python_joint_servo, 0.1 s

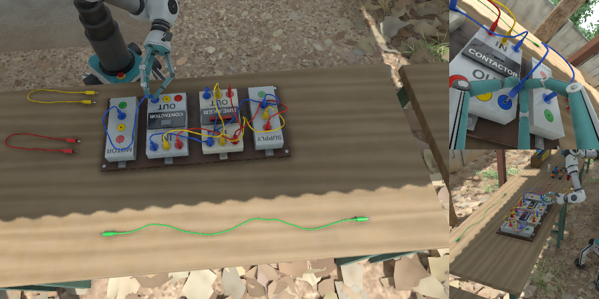R joints 113 10 -139 108 63 -104 -123, 669 -219 89, 49 -80 -36, -81 -57 16, 6, tips 0 -16 198, 5 3 198, -6 3 198. Torso joints 277. Base. Camera 1236 -495 876, -30 32 -90, 76 65 -2
arm.servo_j([1.974, 0.172, -2.434, 1.877, 1.101, -1.820, -2.138])
arm.gripper.move(0.006)
arm.move_thumb(0.000, -0.016, 0.198)
arm.move_index(0.005, 0.003, 0.198)
arm.move_middle(-0.006, 0.003, 0.198)
torso.move(0.277)
base.move(0.000, 0.000, 0.000)

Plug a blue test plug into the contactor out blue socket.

arm.servo_j([1.964, 0.166, -2.434, 1.873, 1.100, -1.821, -2.131])
arm.gripper.move(0.000)
arm.move_thumb(0.000, -0.004, 0.194)
arm.move_index(0.001, -0.006, 0.194)
arm.move_middle(-0.004, -0.004, 0.196)
